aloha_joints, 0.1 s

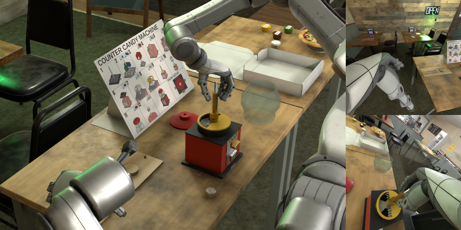R joints 113 51 -117 89 -64 104 -8, 544 -238 247, -2 -4 -100, -59 -80 4, 24, tips 15 31 134, 25 70 136, 6 70 136, -11 71 131. L joints -3 78 43 105 -78 86 -148, 443 450 392, 8 -54 -84, -99 -14 0, 104, tips 9 10 133, 25 -112 135, 6 -113 135, -11 -113 131. Torso joints 655. Base. Camera -109 1046 1092, 45 -71 -54, -85 -53 0
[-0.048, 1.364, 0.753, 1.824, -1.364, 1.494, -2.583, 1.00, 0.009, 0.010, 0.133, 0.025, -0.112, 0.135, 0.006, -0.113, 0.135, -0.011, -0.113, 0.131, 1.967, 0.886, -2.036, 1.546, -1.122, 1.809, -0.147, 0.23, 0.015, 0.031, 0.134, 0.025, 0.070, 0.136, 0.006, 0.070, 0.136, -0.011, 0.071, 0.131, 0.655, 0.000, 0.000, 0.000]

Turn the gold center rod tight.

[-0.047, 1.365, 0.752, 1.825, -1.364, 1.493, -2.581, 1.00, 0.009, 0.010, 0.133, 0.025, -0.112, 0.135, 0.006, -0.113, 0.135, -0.011, -0.113, 0.131, 2.022, 0.912, -2.005, 1.727, -1.367, 1.738, -0.419, 0.23, 0.016, 0.031, 0.134, 0.025, 0.070, 0.136, 0.006, 0.070, 0.136, -0.011, 0.071, 0.131, 0.655, 0.000, 0.000, 0.000]
